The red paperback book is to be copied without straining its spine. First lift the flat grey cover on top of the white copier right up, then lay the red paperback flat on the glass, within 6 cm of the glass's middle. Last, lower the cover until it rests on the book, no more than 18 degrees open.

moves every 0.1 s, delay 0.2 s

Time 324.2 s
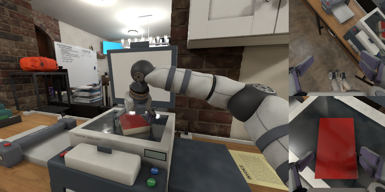C511 R489553361483588545594500534120e559520312 L418521257492584553583475551120e400505171

R537464508507505512460
R543470518508507515500
R544471521508507515460
R544471520508507515460
R545471520509507516460
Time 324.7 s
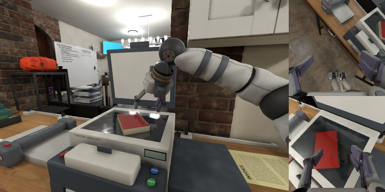C511 R505534363472578556595514527079e574518308 L418521257493584553583475551120e399505171

R544472520509508516460
R545471521509508516460
R544470521509508516460
R544471520509507516468
R544472520509507516500
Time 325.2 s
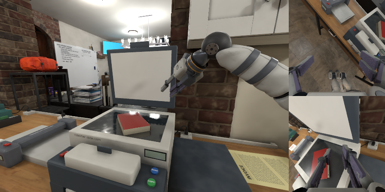C511 R527519374461559570591537519029e592525301 L418521257493584553583475551120e400505171

R543473521510508515500
R535476525510508515500
R523482530509508516500
R504493538508507515500
R488503543508506513500
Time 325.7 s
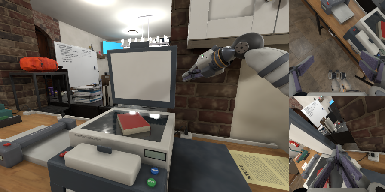C511 R547506385457536583580558516000e600531296 L418521257492584553583475551120e400505171

R480508540506504509500
R482508533504503505500
R489505519
R495503507
hold
